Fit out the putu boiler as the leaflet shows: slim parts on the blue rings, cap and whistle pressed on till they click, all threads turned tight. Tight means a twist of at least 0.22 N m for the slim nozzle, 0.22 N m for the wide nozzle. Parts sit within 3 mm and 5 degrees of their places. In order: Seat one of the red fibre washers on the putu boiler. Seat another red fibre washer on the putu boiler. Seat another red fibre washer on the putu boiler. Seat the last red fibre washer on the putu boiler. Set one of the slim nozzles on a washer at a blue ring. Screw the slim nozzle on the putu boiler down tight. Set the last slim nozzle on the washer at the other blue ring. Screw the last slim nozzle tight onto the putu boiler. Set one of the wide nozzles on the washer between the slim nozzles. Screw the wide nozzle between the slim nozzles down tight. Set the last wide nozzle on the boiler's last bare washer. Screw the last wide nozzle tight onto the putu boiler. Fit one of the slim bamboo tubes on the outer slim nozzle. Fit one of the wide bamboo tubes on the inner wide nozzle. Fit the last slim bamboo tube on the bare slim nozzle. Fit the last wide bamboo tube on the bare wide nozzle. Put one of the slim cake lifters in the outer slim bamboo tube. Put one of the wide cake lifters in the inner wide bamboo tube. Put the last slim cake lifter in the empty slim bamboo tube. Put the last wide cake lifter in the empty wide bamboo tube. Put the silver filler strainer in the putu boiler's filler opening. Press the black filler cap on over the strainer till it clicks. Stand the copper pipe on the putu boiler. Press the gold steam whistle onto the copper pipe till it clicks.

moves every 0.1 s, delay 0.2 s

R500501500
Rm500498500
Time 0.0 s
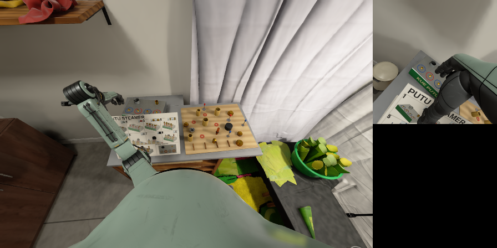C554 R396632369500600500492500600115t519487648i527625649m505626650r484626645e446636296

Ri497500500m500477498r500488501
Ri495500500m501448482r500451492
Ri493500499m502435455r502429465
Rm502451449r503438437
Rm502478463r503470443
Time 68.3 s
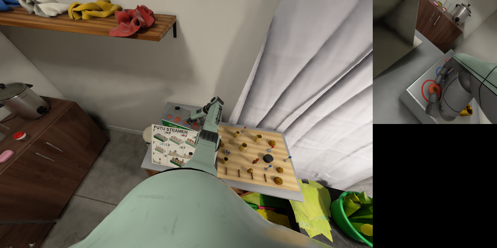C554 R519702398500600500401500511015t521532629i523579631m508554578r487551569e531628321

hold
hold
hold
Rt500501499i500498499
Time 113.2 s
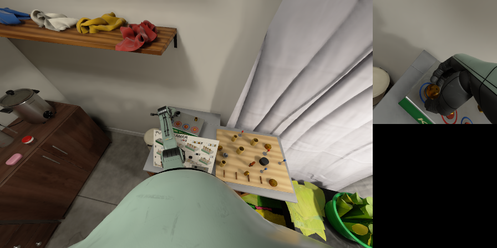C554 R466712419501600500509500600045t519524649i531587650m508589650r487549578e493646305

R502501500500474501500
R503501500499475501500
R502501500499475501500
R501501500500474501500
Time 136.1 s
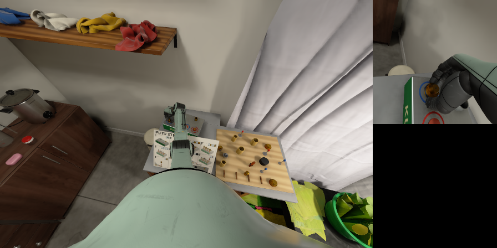C554 R467712419499600499448500586032t519530648i531582650m508580650r487548579e501641312

R500501501501525499500t502515497i499494499m500492498r500500496
R500501501500525499500
R500501501500525500500r500500497
R500501501500526500500r500501497
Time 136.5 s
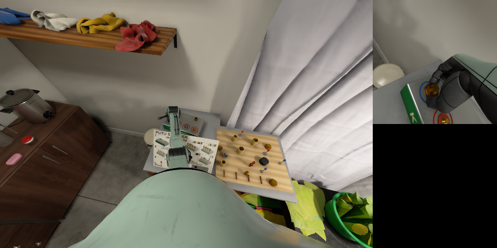C553 R467712419500600500485500599030t519531648i530581650m508579650r487548574e496645306

R500501501500526499500
R499501502500526499500t503515496r500501497
R499501502500527500500
R500501502500527500500r500501497
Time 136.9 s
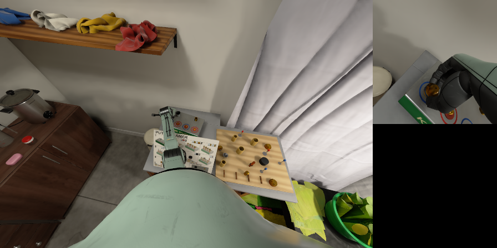C553 R467713419499600500525500597030t518530648i530581650m508579650r487549571e491644306

R500501502500525499500
R500501501500523499500
R500501501500522500500i500496499m499494498r499502499
R500501501499514500500
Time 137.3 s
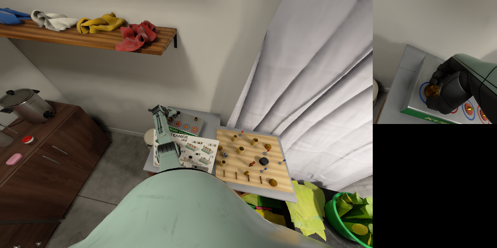C553 R467713419499600501560500580030t518530648i530580650m508578650r487550568e484638312

R500500501499505499500
hold
hold
R501501501500499500500t503509499i500498500m500497499
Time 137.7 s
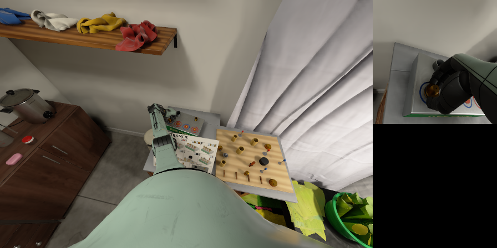C553 R466713419500600500570500572030t517530648i530580650m507578650r486552567e481633316

R501501501500498500500t500501500i500499500m500499500
R501501501500498501500t500499500i500501500m500501500
R501501501500497501500
R501501501500492500500t501500500i500502500m500501500
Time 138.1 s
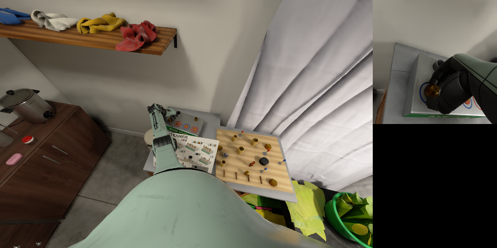C553 R467713419500600500568499573032t517529648i531581650m507579650r486552567e482633316

R501501500500487500500t501500500i500502500m500501500
R501501499500481500500t501497500i500505500m500505500
R502501499500475500500t501495500i500505500m500510500r500498505
R502501500500472501500t502496500m501510499r501497508
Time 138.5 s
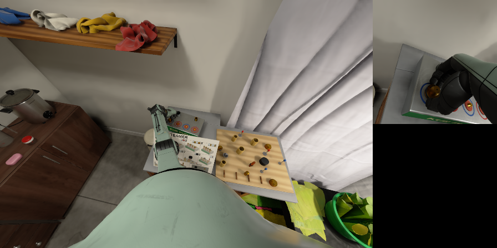C554 R466713419500600500552500585037t518526649i530583650m507581650r486552567e485639311

R502501500500473501500t502499500i500502500m501505499r501497509
R502500499500474501500t501501500i500501500m501500500r500499506
R502501499500474501500r500499505
R502501500500474500500
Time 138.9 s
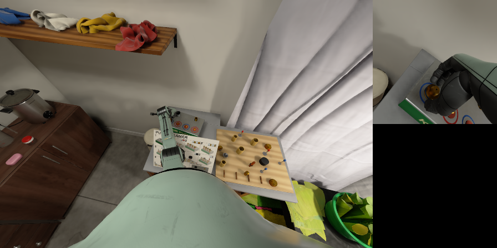C554 R466713419500600500513500599046t519523648i530587650m508590649r487549576e492645306

R502501500500475500500m500499500
R502501500500475501500
R503502500499475501500
R502502500499475501500
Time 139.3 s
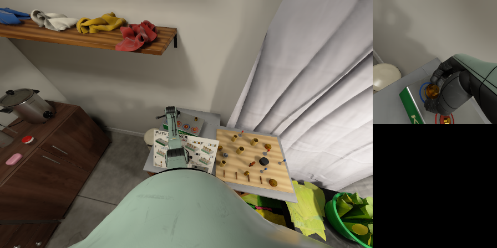C554 R466712419501600501474499597045t519524649i530588650m508588650r487548579e497645307

R502500500499474501500
R502501500499474501500
R501501500499474501500
R502501500499482501500
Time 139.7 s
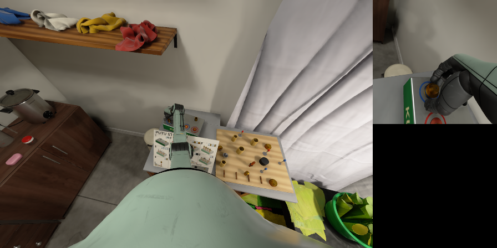C554 R467712419500600500443500582045t519524649i530588650m508588650r487548579e500641312

R502500501500493501500
R501501500
hold
hold
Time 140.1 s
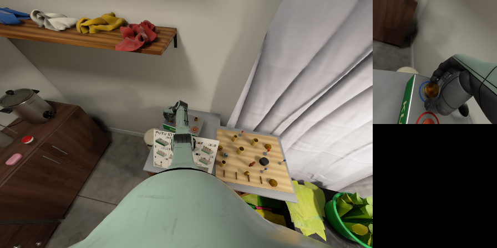C554 R467712419500600501427499568045t519524649i530588650m508588650r487548579e503634319

hold
Rt500502500i500498500m500497500
R501502500499501500500t500505500i500495500m500495500
R501502500499502500500m500495500
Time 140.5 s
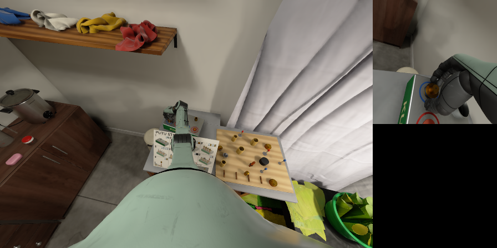C554 R467712419499600500427499568044t519524649i530587650m508588650r487548579e503634319

R501501500500502500500t500504500i500495500m500495500
R501501500500502500500t500504500i500495500m500495500
R501501500500503500500t500499500i500495500m500495500
R502502500500505500500i500501500m500495500
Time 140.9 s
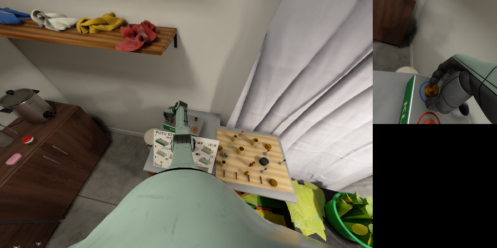C554 R467712419500600500429500570034t519528649i531582650m508581650r487548579e503635319

R502502500500509500500t501504499i500498499m500498499
R501502500500516500500t501511498i499495499m500496498r500501497
R501502500500523500500t502516497i499492498m499493497r500500496
R501501500500525500500t502516497i499492498
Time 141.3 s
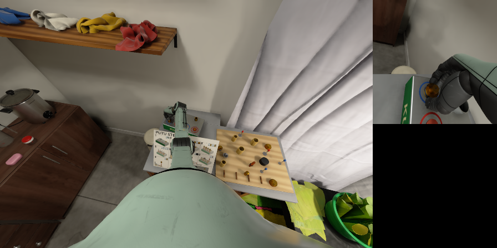C554 R467712419500600500437500578034t519528648i531582650m508580650r487548579e502637316

R501501500500525500500i499492498m499493497r500500497
R500501500500525500500r500500497
R500501501501525499500r500500497
R500501501501525499500r500501497
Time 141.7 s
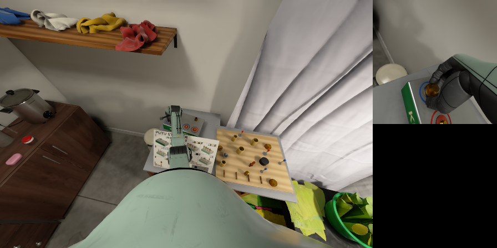C554 R467713419499600499476500597031t519530648i531581650m508579649r487549574e498645307

R500501501500525500500m500494498r500501497
R500501501500526500500
R500501501500527499500r500501497
R500501501500527499500
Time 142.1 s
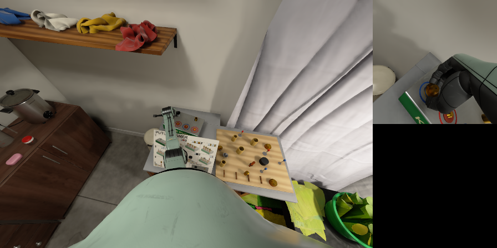C553 R467713419499600500515500599031t518529649i531580650m508578649r487549571e492645306

R500501502500526499500
R500501502500524499500t502516496r500502498
R500501501500523499500
R500501501500522500500
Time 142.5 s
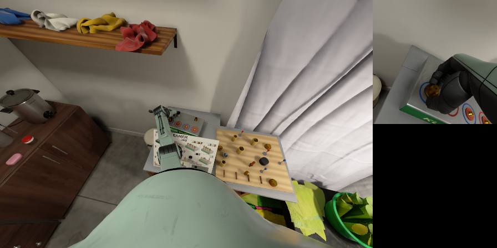C553 R467713419500600500552500585031t517529648i531579650m508578649r486551568e486640311

R501500501500514500500
Rt505517497
hold
hold
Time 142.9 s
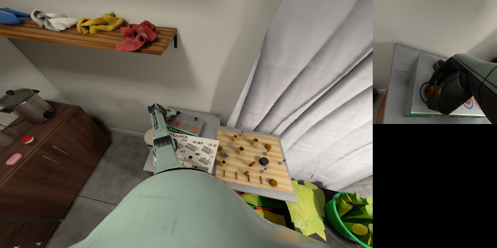C553 R467713419500600500569500572031t516529648i530579650m508578649r486552567e482634316

Rt503510498i500496499m500497499
R501501501500499500500t500502500i500499500m500499500
R500501501500498500500t499500500i500501500m500501500
R501501501500497500500t500499500
R501501500500493500500i500502500m500501500
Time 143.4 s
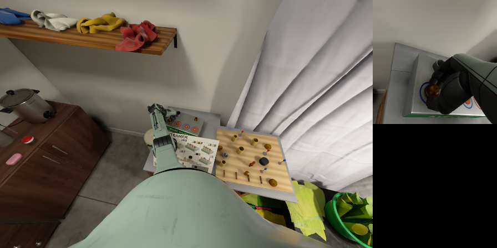C553 R467713419500600501568500573033t516527649i531579650m508579649r486552567e482634316

R501501499500488500500t501500500m500501500
R502501499500480500500t501497500i500504500m500505500
R502500499500474500500t502496500i500506500m500509500r500498505
R502501499500472501500i500506500r500498506
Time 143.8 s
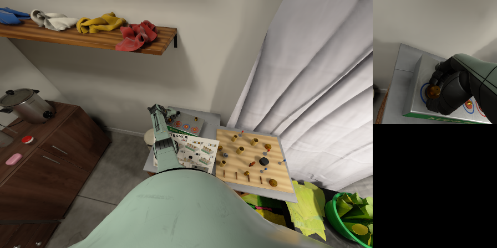C554 R466713419500600501560499580036t516526649i531581650m508580650r486552567e484637312

R502501500500473501500t502500500m500504500r500499506
R502501500500474500500r500499507
R502501500500474500500t501502500r500499506
R502501500500475501500t501501500m501499500r500498505
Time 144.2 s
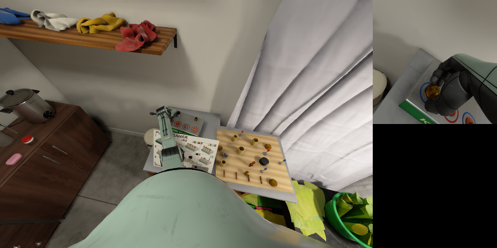C553 R466713419500600500518500598046t518523649i531588650m508589650r487550573e492645306

R502501499499475501500
R502501499499474501500
R502501500500475501500r500500501
R502502501500475501500
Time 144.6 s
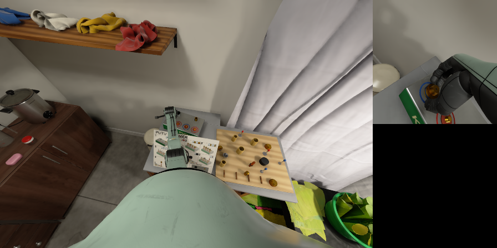C553 R467712419501600500479500598045t519524649i531588650m508588650r487548579e497645307

R502501501499474501500
R502501500499474501500
R502501500499474501500
R502501500500482501500
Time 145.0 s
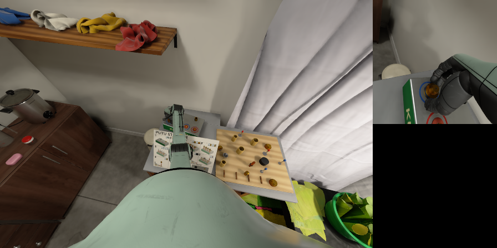C554 R467713419500600500443500582045t519524649i531588650m509588650r487548580e501639314

R501500500500492501500
hold
hold
R501501501499501500500
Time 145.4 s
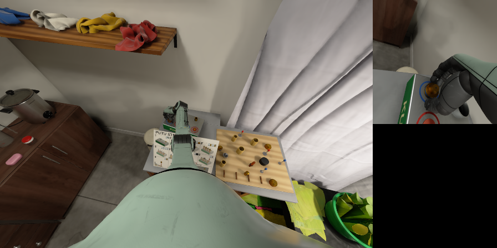C554 R467713419500600501426499568045t519524649i531588650m509588650r487548580e503634319

R501502501499502500500t500504500i500496500m500496500
R501502501500502500500t500505500
Ri500496500m500495500
R501501500500502500500t500504500i500496500m500495500
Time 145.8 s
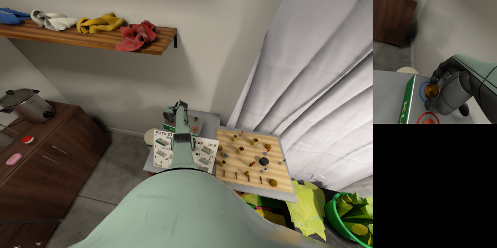C554 R467713419500600500428500569041t519526649i531586650m509586650r487548580e503634319

R501501500500503500500t500499500i500496500
R501502500500505500500i500496500m500495500
R501502500500509500500t501503500i500499500m500499500
R502501500500516500500t501510498i499497499m499497499r500500498
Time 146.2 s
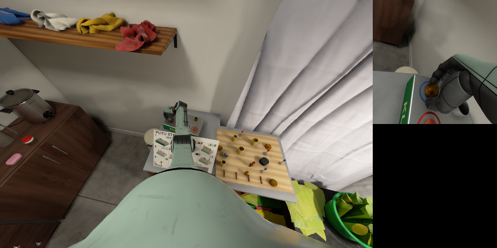C554 R467713419500600500430500572035t519527649i531582650m509581650r487548580e502636317

R502502500500523500500t502516497i499495499m499495498r500500496
R501501500500525500500t502516496i499493498m499493497
R501501501500525500500i499492498m500492497r500500496
R500501501500525500500t501515497r500500497
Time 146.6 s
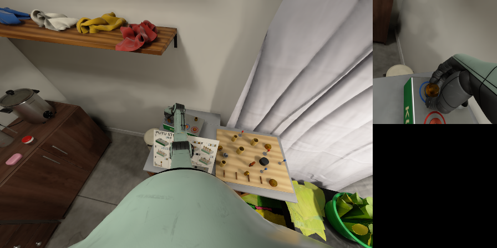C553 R467713419499600500453500588033t519529648i531582650m508580650r487548577e500643310

R500501501500525500500m500493498r500500497
R500501501500525499500r500501497
R501501501500524499500
R501501501500525499500r500501497
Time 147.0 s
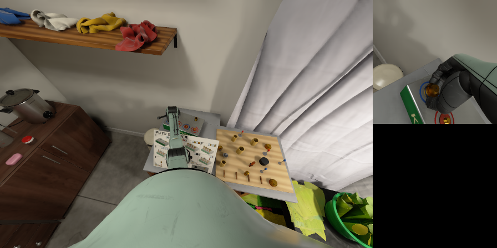C553 R467713419499600500490500599032t518529649i531580650m508580649r487548573e495645306

R500501501500526499500
R500501501500527500500r500501497
R501501501500526500500
R501501501500524499500
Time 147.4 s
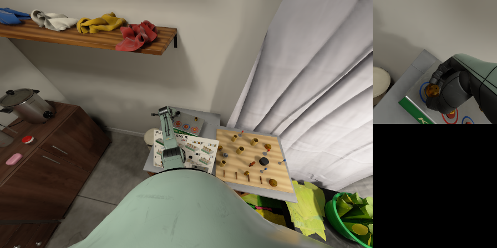C553 R467713419499600500524500597032t518529649i531580649m508579649r487550570e491644306

R501501501500523499500t504517496r500502499
R501501501500522499500
R501501501499515499500
R501500501499506500500
